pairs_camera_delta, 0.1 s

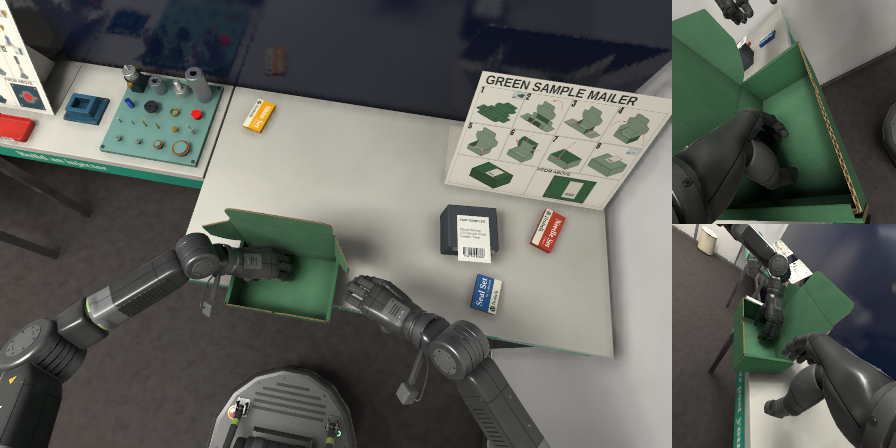R 62 175 755, -21 18 96, -77 -64 -5, 78, tips 15 0 124, 21 93 125, 4 94 125, -13 94 121, -27 95 107. L -165 131 905, 0 33 95, -100 9 -3, 51, tips 13 -15 124, 21 -80 126, 4 -80 126, -13 -81 122, -27 -83 109. Base. Camera 1715, 0 -34 -94

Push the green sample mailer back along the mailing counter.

R: position x=+0 y=-1 z=+1 rotation rx=-0.1 ry=+0.0 rz=+0.0 grip=+1 thumb thumb_x=+0 thumb_y=+1 thumb_z=+0 index index_x=+0 index_y=+0 index_z=+0 middle middle_x=+0 middle_y=+0 middle_z=+0 ring ring_x=+0 ring_y=+0 ring_z=+0 little little_x=+0 little_y=+0 little_z=+0 | L: position x=-5 y=+8 z=+13 rotation rx=-0.5 ry=-1.2 rz=+0.6 grip=-1 thumb thumb_x=+1 thumb_y=+0 thumb_z=+0 index index_x=+1 index_y=+3 index_z=+0 middle middle_x=+0 middle_y=+0 middle_z=+0 ring ring_x=+0 ring_y=+0 ring_z=+0 little little_x=+0 little_y=+0 little_z=+0 | base forward=+0 left=+0 turn_left=+0.0
